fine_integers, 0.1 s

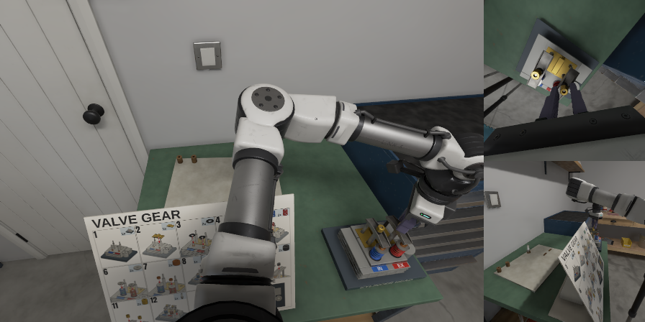R 489 -439 159, 1 0 -100, 72 -70 1, 22. Base. Camera 251 -11 658, 71 -10 -70, -13 -99 0
48898,-43856,15859,28899,12228,93,2204,0,0,0

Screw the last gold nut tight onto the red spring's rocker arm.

48890,-43852,15887,28947,12110,92,4,-6,-7,0
